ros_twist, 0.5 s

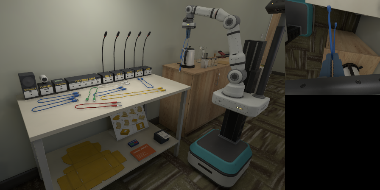R 78 -493 1209, -9 -3 -100, 25 -97 1, 4. Base. Camera 1458 497 1301, -60 -70 -38, -77 64 3

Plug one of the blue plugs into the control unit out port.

twist: {linear: {x: 0.000, y: 0.000, z: 0.000}, angular: {x: 0.00, y: 0.00, z: 0.00}}
gripper: {position: 0.000}
cmd_vel: {linear: {x: 0.000, y: 0.000}, angular: {z: 0.000}}
